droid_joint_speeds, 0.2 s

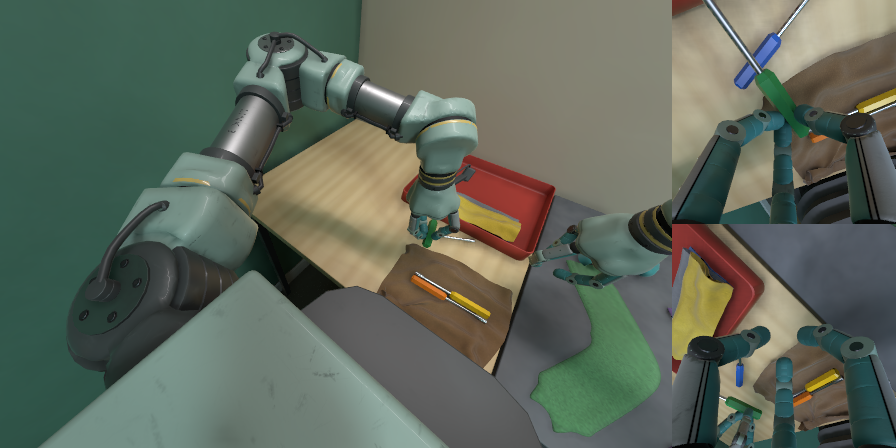R joints 98 39 -90 110 -119 94 33, 515 -129 103, 21 18 -96, -96 -15 -24, 31, tips 0 -24 147, 20 11 147, -20 12 147. L joints 105 33 -103 117 -110 84 -22, 450 90 79, 10 -15 -98, 16 -97 17, 7, tips 0 20 146, 5 -5 146, -6 -5 146. Torso joints 251. Base. Camera 85 49 481, 49 41 -77, 64 -77 0

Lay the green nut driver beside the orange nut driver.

[0.00, -0.03, -0.02, -0.08, -0.04, -0.02, -0.04, 0.78, 0.000, 0.000, 0.000, 0.000, 0.000, 0.000, 0.000, 0.000, 0.000, -0.06, -0.16, 0.10, 0.18, -0.25, 0.10, 1.09, 1.00, 0.000, 0.000, 0.000, 0.000, 0.000, 0.000, 0.000, 0.000, 0.000, 0.000, 0.000, 0.000, 0.00]
